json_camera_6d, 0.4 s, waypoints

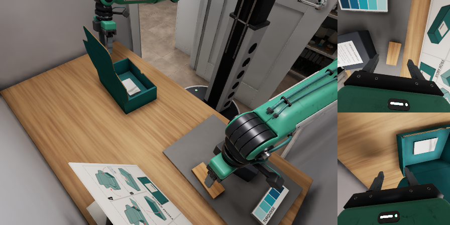R -279 -288 856, -14 78 62, 64 55 -54, 60. L 146 173 538, -5 61 79, -83 41 -38, 83. Base. Camera 642, 6 -62 -78
{"right": {"position": [-0.279, -0.288, 0.856], "rotation": [0.759, -0.316, 0.570, 0.636, 0.547, -0.544], "gripper": 0.060}, "left": {"position": [0.146, 0.173, 0.538], "rotation": [0.557, 0.673, -0.486, -0.829, 0.413, -0.378], "gripper": 0.083}, "base": [0.000, 0.000, 0.000]}

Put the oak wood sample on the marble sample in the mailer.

{"right": {"position": [-0.279, -0.288, 0.856], "rotation": [0.759, -0.316, 0.570, 0.636, 0.546, -0.545], "gripper": 0.060}, "left": {"position": [0.133, 0.225, 0.617], "rotation": [0.551, 0.676, -0.490, -0.833, 0.407, -0.375], "gripper": 0.083}, "base": [0.000, 0.000, 0.000]}
